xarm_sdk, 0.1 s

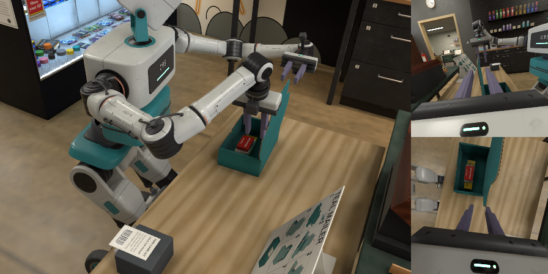R 501 -111 234, 2 28 -96, 100 -10 0, 36. L 549 201 272, -10 -100 0, -100 10 0, 36. Base. Camera 647 -1099 939, -24 77 -60, 95 32 4
right.set_servo_cartesian([500.5, -110.7, 234.5, -179.8, -16.2, 84.4])
right.set_gripper_position(238)
left.set_servo_cartesian([549.0, 200.6, 271.7, -107.0, -89.9, -168.5])
left.set_gripper_position(237)
base.move(0.0, 0.0, 0.0)

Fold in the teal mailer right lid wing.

right.set_servo_cartesian([518.3, -115.2, 219.4, -180.1, -16.8, 84.4])
left.set_servo_cartesian([549.0, 200.7, 271.8, -99.6, -89.9, -175.9])
base.move(-0.1, -0.1, 0.0)
